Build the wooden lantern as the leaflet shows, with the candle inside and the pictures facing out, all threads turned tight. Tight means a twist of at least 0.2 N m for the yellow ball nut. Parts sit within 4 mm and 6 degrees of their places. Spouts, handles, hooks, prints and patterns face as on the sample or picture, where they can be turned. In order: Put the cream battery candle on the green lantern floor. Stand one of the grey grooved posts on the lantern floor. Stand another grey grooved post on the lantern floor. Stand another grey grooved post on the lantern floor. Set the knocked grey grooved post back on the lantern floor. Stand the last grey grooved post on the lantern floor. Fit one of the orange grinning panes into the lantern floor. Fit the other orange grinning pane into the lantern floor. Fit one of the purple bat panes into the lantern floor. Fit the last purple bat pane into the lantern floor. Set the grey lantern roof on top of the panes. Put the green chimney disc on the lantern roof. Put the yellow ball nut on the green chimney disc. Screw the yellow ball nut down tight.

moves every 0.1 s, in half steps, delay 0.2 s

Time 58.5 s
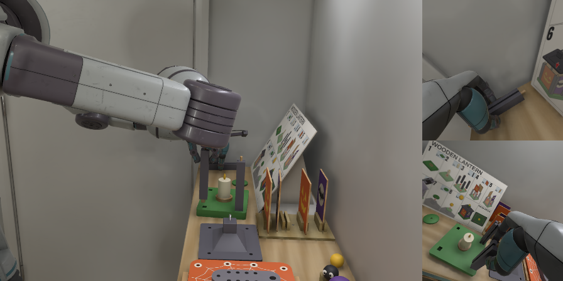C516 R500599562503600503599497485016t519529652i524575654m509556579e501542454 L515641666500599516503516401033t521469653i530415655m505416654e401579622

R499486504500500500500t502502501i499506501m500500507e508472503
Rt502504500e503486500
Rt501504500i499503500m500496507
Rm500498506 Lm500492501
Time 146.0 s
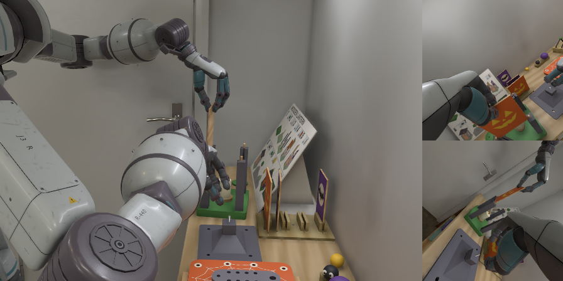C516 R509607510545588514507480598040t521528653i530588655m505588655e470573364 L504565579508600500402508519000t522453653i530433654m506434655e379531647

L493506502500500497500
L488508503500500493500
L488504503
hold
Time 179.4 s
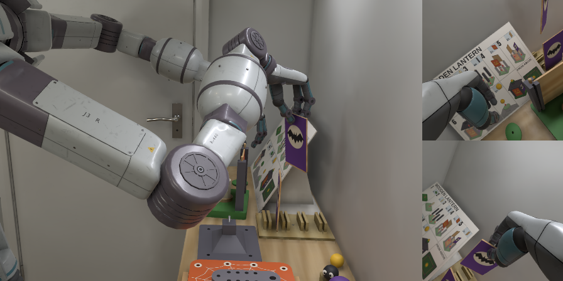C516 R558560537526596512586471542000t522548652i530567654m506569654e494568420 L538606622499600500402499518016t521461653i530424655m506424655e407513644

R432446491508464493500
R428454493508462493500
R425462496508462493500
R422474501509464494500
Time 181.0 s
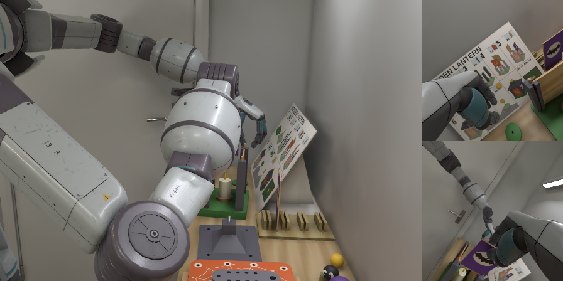C516 R510563540509583555512444582000t522548652i530567654m506568654e479580389 L538606622499600500402499518016t521461653i530424655m506424655e407513644

hold
hold
hold
hold
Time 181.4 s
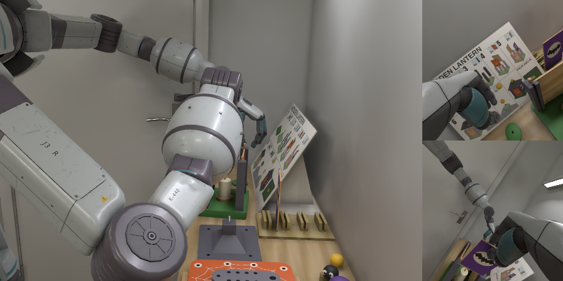C516 R510565540507583556511444582000t522548652i530567654m506568654e478580389 L538606622499600500402499518016t521461653i530424655m506424655e407513644

R498514506508506499500
R497524510517510498500
R496524509512508497500
R498510506
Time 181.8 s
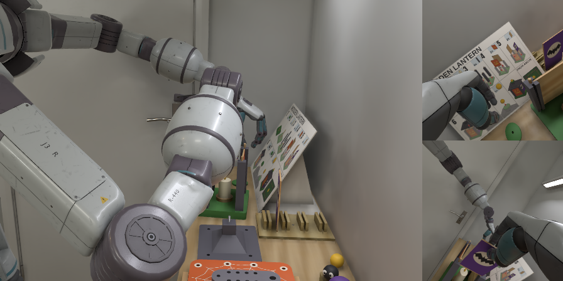C516 R510565541508582557512442581000t522548652i530567654m506568654e477582389 L538606622499600500402499518016t521461653i530424655m506424655e407513644

R500506503
R501510498
R501508498499500502500
R500502500496500502500
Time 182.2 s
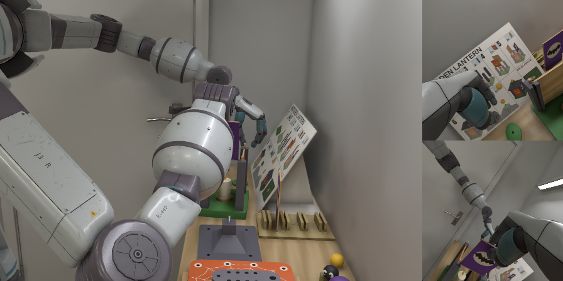C516 R510569543511578561514438577000t522548652i530567654m506568654e472587389 L538605622499600500402499518016t521461653i530424655m506424655e407513644

R501494508489500502500
R503490520479500502500
R504486531473500502500
R506484539469500504500
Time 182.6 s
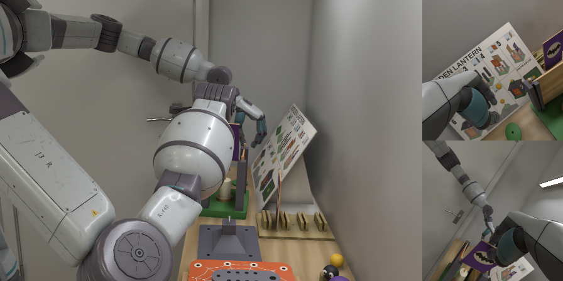C516 R510569543511580558515441579000t522548652i530567654m506568654e474586390 L538606622499600500402499518016t521461653i530424655m506424655e407513644

R507484540469500504500
R506486542469500504500
R506488542469500504500
R505492544470500503500
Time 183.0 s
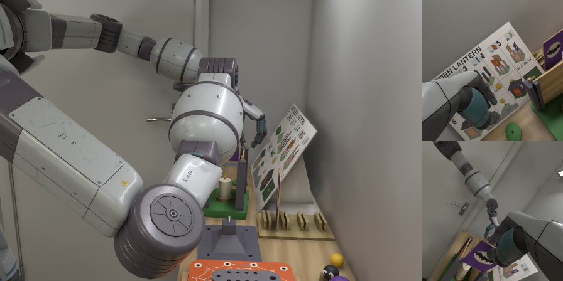C516 R511567549508591541516459590000t522548652i530567654m506568654e485576403 L538606622499600500402499518016t521461653i530424655m506424655e407513644

R504494541473500502500
R504496535477500500500
R502496521487500500500
hold
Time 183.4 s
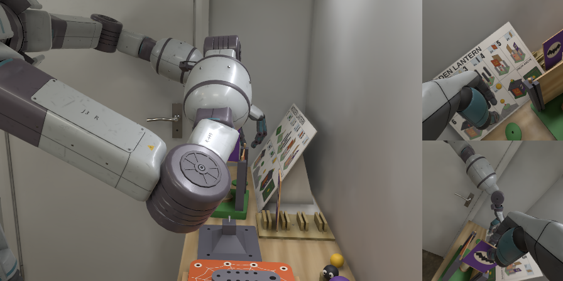C516 R512566557505598520516479596000t522548652i530567654m506568654e495565418 L538606622499600500402499518016t521461653i530424655m506424655e407513644

R500500497
hold
hold
hold
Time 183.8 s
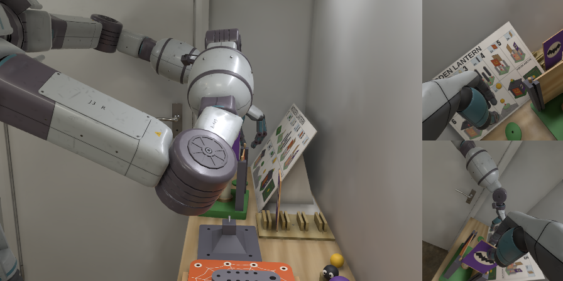C516 R512565560505599515516485597000t522548652i530567654m506568654e497562423 L538606622499600500402499518016t521461653i530424655m506424655e407513644

hold
hold
R501502508494500498500
R501506516490500497500
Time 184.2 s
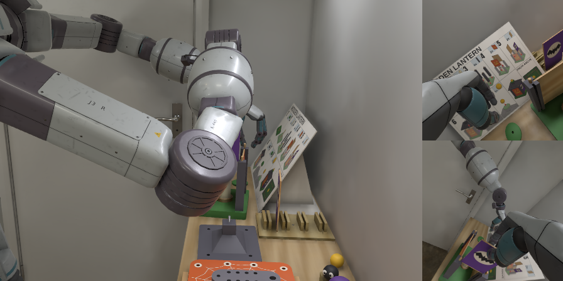C516 R512565560505599515516485597000t522548652i530567654m506568654e497562423 L538606622499600500402499518016t521461653i530424655m506424655e407513644

R501504516
hold
R500500500
R500498497500500500500
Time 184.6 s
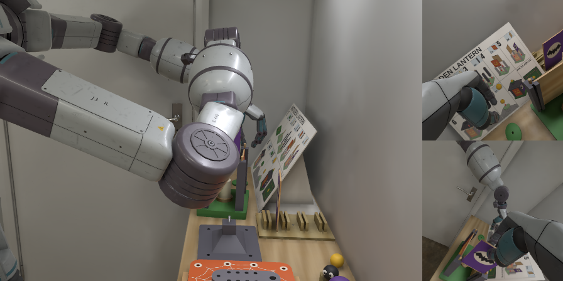C516 R512566562506599510516489598000t522548652i530567654m506568654e498559426 L538606622499600500402499518016t521461653i530424655m506424655e407513644

hold
hold
hold
hold
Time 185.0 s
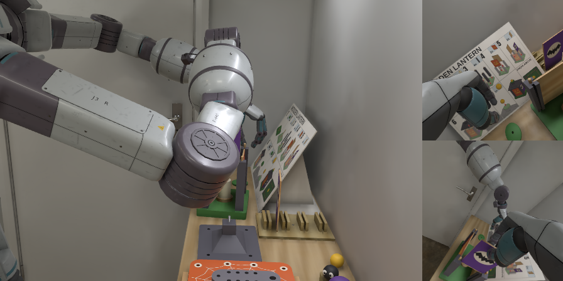C516 R512566562506599510516489598000t522548652i530567654m506568654e498559427 L538606622499600500402499518016t521461653i530424655m506424655e407513644

R499500502
R500500503
hold
hold
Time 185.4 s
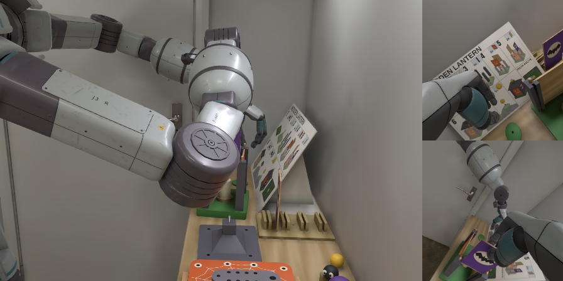C516 R512566562506599510516489598000t522548652i530567654m506568654e498559427 L538606622499600500402499518016t521461653i530424655m506424655e407513644

hold
R500516497
R500534497502498501500
R500554497
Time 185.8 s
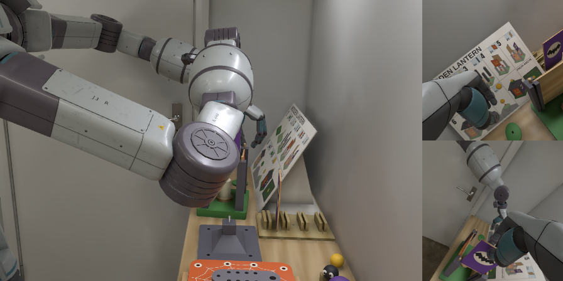C516 R512567562506599510516489598000t522548652i530567654m506568654e498559427 L538606622499600500402499518016t521461653i530424655m506424655e407513644

R500566500
R502572501e485530486
R500574500t502515495i499491497
R501572498
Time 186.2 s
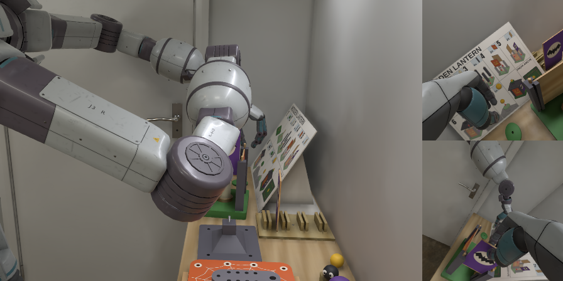C516 R512579562505599511515489598000t522548652i530567654m506568654e495565425 L538606622499600500402499518016t521461653i530424655m506424655e407513644

R500574500
R500568500
R500562500
R500546500
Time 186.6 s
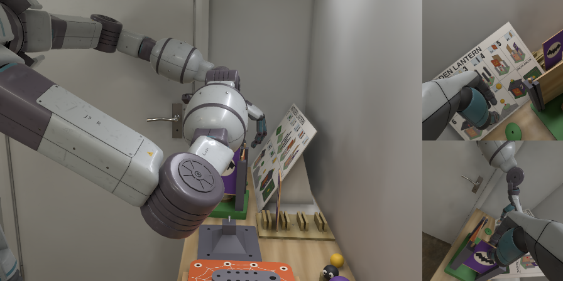C516 R512594562505599510515489598000t522548652i529567654m506568654e491572422 L538606622499600500402499518016t521461653i530424655m506424655e407513644

R499532502
R500520503
R499518502
R500512500
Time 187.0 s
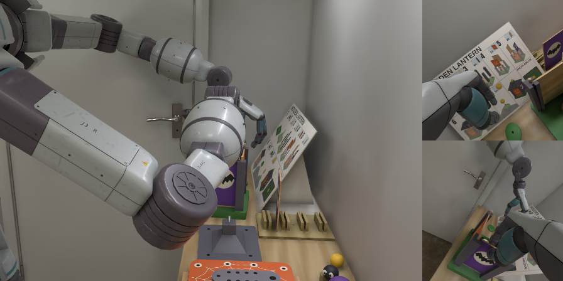C516 R512603562505599511515489598000t522547652i529567654m506568654e488576421 L538606622499600500402499518016t521461653i530424655m506424655e407513644

hold
hold
hold
hold
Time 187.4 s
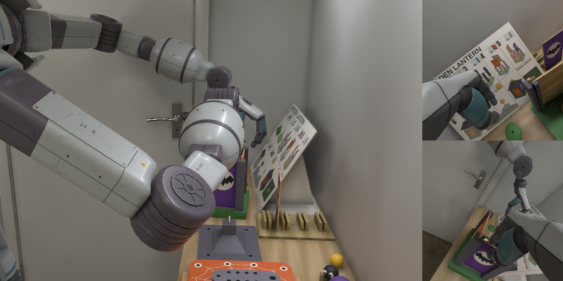C516 R512604562506599511515488598000t522548652i529567654m506568654e488577421 L538606622499600500402499518016t521461653i530424655m506424655e407513644

hold
R500504500t501508498i500496499m500498499 L482518511
R502500501t500499500i500499500m500499500 L458540523
R502500501i500501500m500501500 L435558534
L427558538
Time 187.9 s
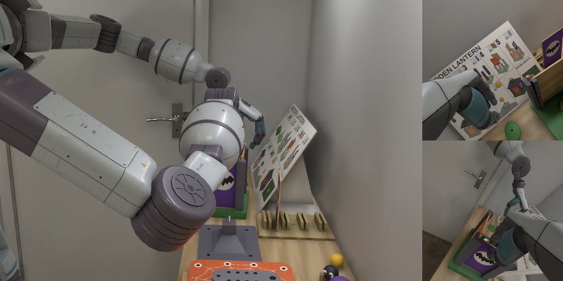C516 R512604562505599511515488598000t522547653i530567655m506568654e488577421 L535608623499600501402499518016t521460653i530424655m506423655e406514644

R500500500t500500499i500501500m500501500 L433550532
R500494500t500499500i500501500m500502500 L452536524
R501472498t500496500i500505500m500505500 L474520511e483496502
R501448498t500492500i500508500m500507500 L489510504
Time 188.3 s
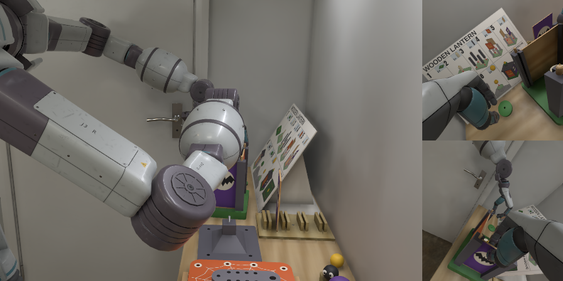C516 R512604562506599511515489598004t522545652i530568654m506569654e488577421 L521619630499600500402499518016t521461653i530424655m506423655e395517647

R500430500499492502500t500494500
R497430500496484502500t500497500
R496436499496474502500i500502500
R494446495496468502500t500500501
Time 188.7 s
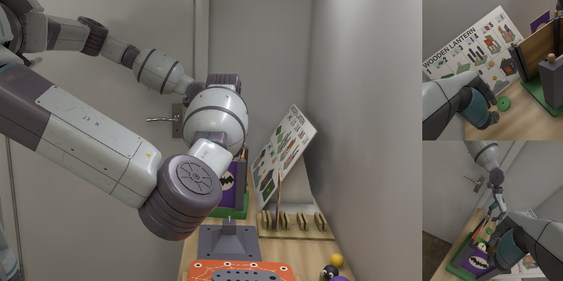C516 R512593562505599510512489599017t522538652i530576654m506576654e490573422 L519621631499600500402499518016t521461653i530424655m506423655e392517647

R495464486496464502500m499501500
R500478477494462501500
R510498470494462501500
R521512468494464501500
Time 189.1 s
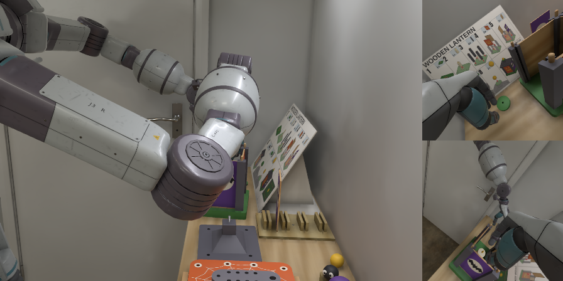C516 R511582560502600508488492599019t522538653i530577654m506577654e495564424 L519621631499600500402499518016t521461653i530424655m506423655e392517647

R533520470494464501500
R538518473494464501500
R541518476494464501500
R542516477496464499500
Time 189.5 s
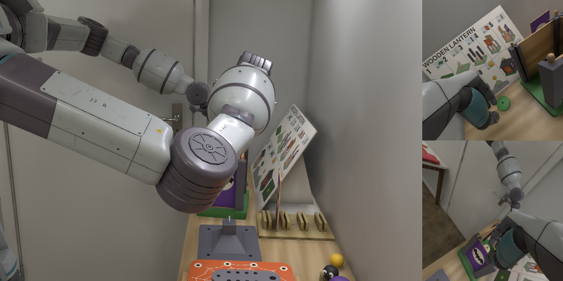C516 R516585553501600505462495592019t522538653i530577654m505578654e497561425 L519621631499600500402499518016t521461653i530424655m506423655e392517647

R541514478494462498500e514472528
R544512478494462498500e514466531
R546512479494464498500
R546508482495464496500
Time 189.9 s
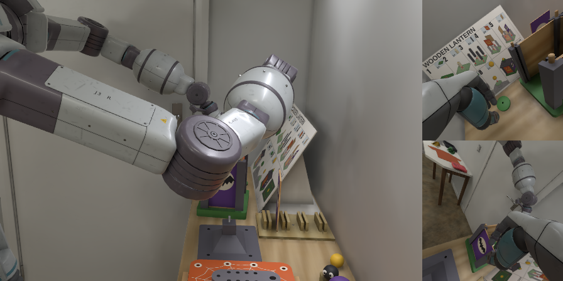C516 R524588548500600502438499578019t522538653i530577654m505578654e499557429 L519621631499600500402499518016t521461653i530424655m506423655e392517647

R546510482495464496500
R546508482495464496500
R548508483495464494500
R546506485495464494500
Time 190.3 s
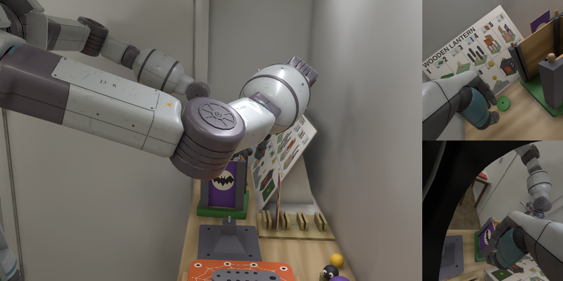C516 R534590544502600500419501559019t522538653i530577654m505578654e501550437 L519621631499600500402499518016t521461653i530424655m506423655e392517647

R546508485495464494500
R546508485496464495500
R545514486496462495500
R541520488495464494500e498454556
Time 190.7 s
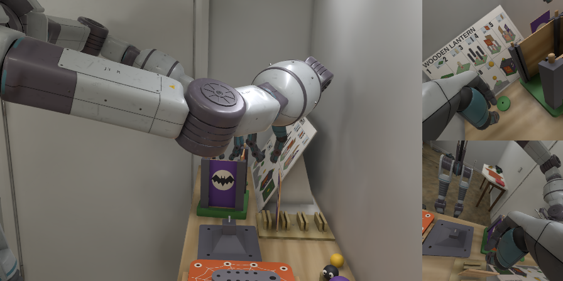C516 R544592540505600499407505535019t522538653i530577654m505578654e502543448 L519621631499600500402499518016t521461653i530424655m506423655e392517647

R528526493496474495500e500460540
R518528496498484496500e499474524
R507522498498492496500e499488512
R503510500e500492503
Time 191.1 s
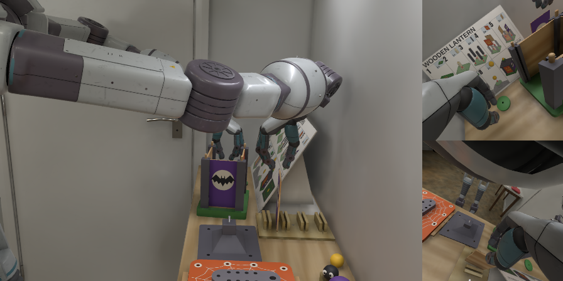C516 R552596538507600499401507513019t522538653i530577654m505578654e502535458 L519621632499600500402499518016t521461653i530424655m506423655e392517647

Re501492498
R500502500500500500500
hold
R500500500
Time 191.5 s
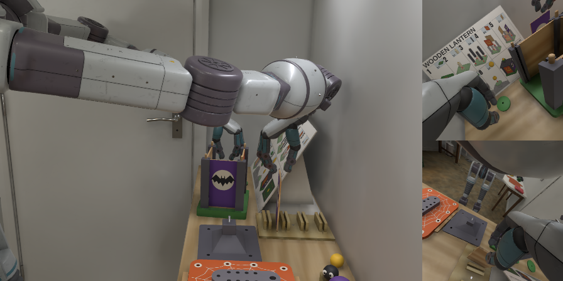C516 R552598538509600499401509511019t522538653i530577654m505578654e501533460 L519621631499600500402499518016t521461653i530424655m506423655e392517647

hold
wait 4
L496496499
R500500497
hold
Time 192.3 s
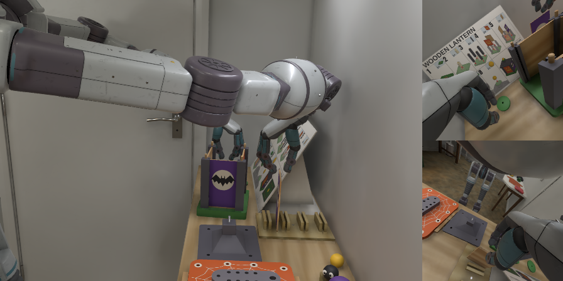C516 R552598538509600499401509511019t522538653i530577654m505578654e501533460 L519621631499600500402499518016t521461653i530424655m506423655e392517648

hold
L500500500
hold
R499510502
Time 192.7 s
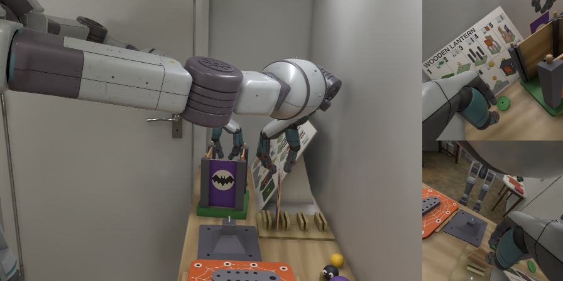C516 R552598538509600499401509511019t522538653i530577654m505578654e502533459 L518621631499600500402499518016t521461653i530424655m506423655e391517648

R499526502e499498504
R498538499e499496504
R500538497e499496504
R498530499e498500503
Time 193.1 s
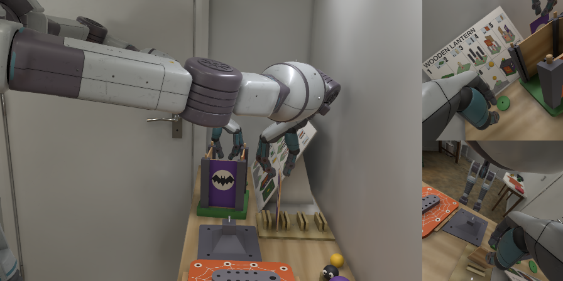C516 R552602538509600499401509511019t522538653i530577654m505578654e501533460 L518621631499600500402499518016t521461653i530424655m506423655e391517648

hold
R500502500
hold
Rt500501500
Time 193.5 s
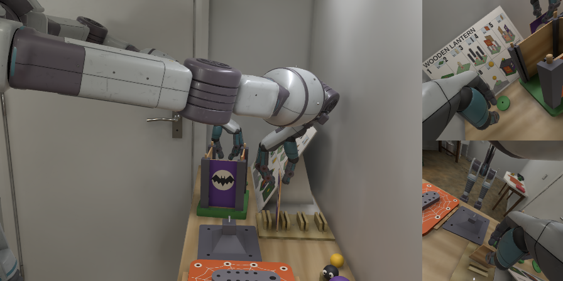C516 R552607538509600499401509511019t522538653i530577654m505578654e501533461 L518621631499600500402499518016t521461653i530424655m506423655e391517648

Rt500504500i500497500m500497500
R500498500t500506500i500496500m500496500
Ri500495500m500496500
Rt499505500i500495500m500496500
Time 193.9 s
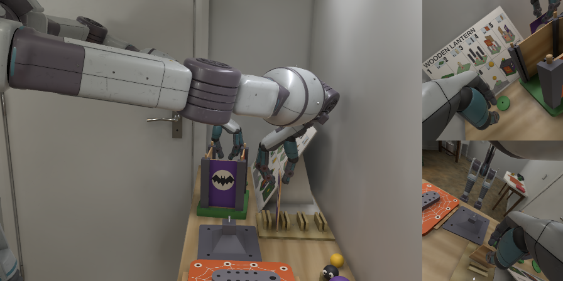C516 R552607538509600499401509511015t522541653i530576655m505576654e501533461 L518621631499600500402499518016t521461653i530424655m506423655e391516648

Rt499505500i500495500m500496500
R500500500t500505500i500495500m500496500
Rt500505500i500495500m500495500
Rt500500499i500500499m500495500
